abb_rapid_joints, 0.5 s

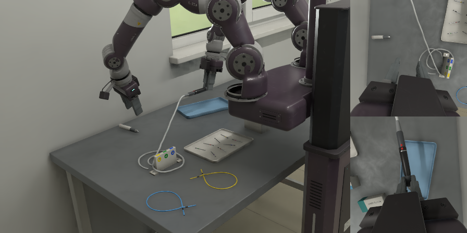R joints -2 36 26 85 28 34 -107, 493 -111 115, 2 27 -96, 100 -7 0, 15. L joints 35 21 36 84 31 48 -153, 433 342 177, 16 -35 -92, -98 5 -19, 45. Torso joints 741. Base. Camera -618 1086 655, 69 -61 -38, -69 -72 -8
T_ROB_R: MoveAbsJ [-2.3,35.9,25.5,85.4,28.2,34.4,-107.1], vmax, fine, tool0;
T_ROB_R: g_MoveTo 14.6;
T_ROB_L: MoveAbsJ [34.7,20.7,36.0,84.0,31.2,47.8,-152.8], vmax, fine, tool0;
T_ROB_L: g_MoveTo 45.5;
Set_torso [740.9];
Set_base [0.0,0.0,0.0];

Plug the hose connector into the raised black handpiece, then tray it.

T_ROB_R: MoveAbsJ [7.4,42.1,25.7,79.4,26.6,35.7,-114.8], vmax, fine, tool0;
T_ROB_R: g_MoveTo 0.1;
Set_base [0.2,0.0,0.0];
